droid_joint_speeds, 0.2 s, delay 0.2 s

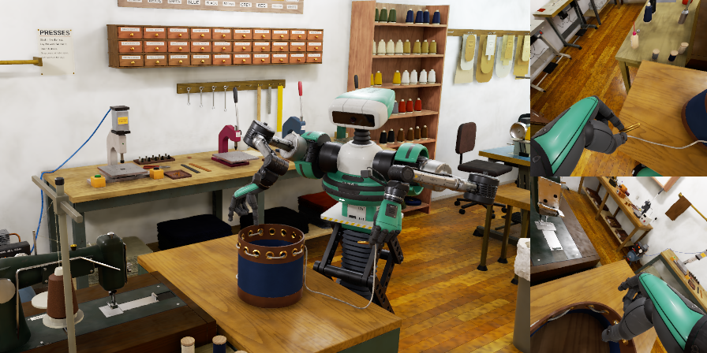R joints 119 20 -115 75 88 -106 128, 564 -173 1099, 1 0 -100, 14 -99 0, 55, tips 15 1 126, 18 95 127, 5 48 100, -11 49 103, -24 53 101. L joints 93 68 -76 107 83 -82 72, 499 252 1096, -16 -40 -90, -86 -39 33, 0, tips 15 -37 124, 16 -55 126, 7 -45 63, -10 -43 56, -22 -41 51. Torso joints 298. Base. Camera 2010 835 1708, -81 -52 -25, -54 84 2

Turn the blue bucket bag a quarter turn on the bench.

[0.00, 0.00, 0.00, 0.00, 0.00, 0.00, 0.00, 0.25, 0.000, 0.000, 0.000, 0.000, 0.000, 0.000, 0.000, 0.000, -0.010, 0.001, 0.000, -0.009, 0.000, 0.000, 0.000, 0.00, 0.00, 0.00, 0.00, 0.00, 0.00, 0.00, 1.00, 0.000, 0.000, 0.000, 0.000, 0.000, 0.000, 0.000, 0.000, 0.000, 0.000, 0.000, 0.000, 0.000, 0.000, 0.000, 0.000, 0.000, 0.000, 0.00]
